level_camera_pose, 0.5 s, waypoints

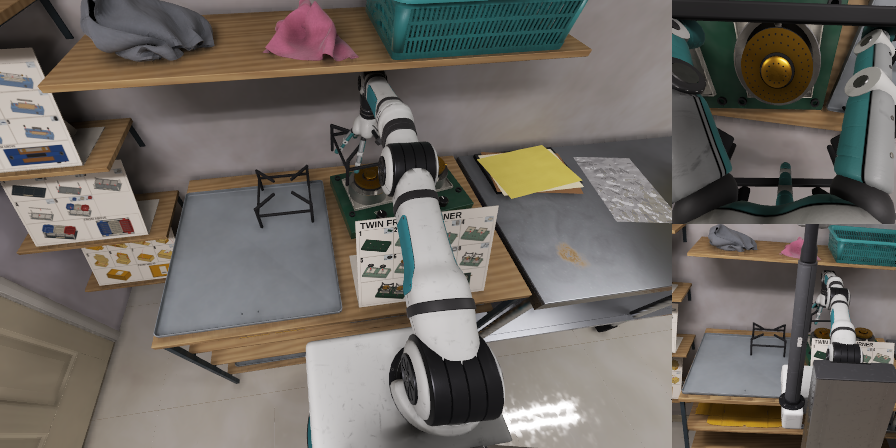R 105 674 815, 0 100 0, -80 0 60, 158, tips 0 -110 130, 107 -35 134, 57 82 143, -55 80 145, -99 -32 141. Base. Camera 896, 0 81 59, 100 0 0
R526668454500600500420500560158t500500500i500500500m500500500r500500500l500500500 B500500500

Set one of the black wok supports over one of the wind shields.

R526667454500600500420500560157t500468466i514492478m522519469r477522468l476492472 B500359500
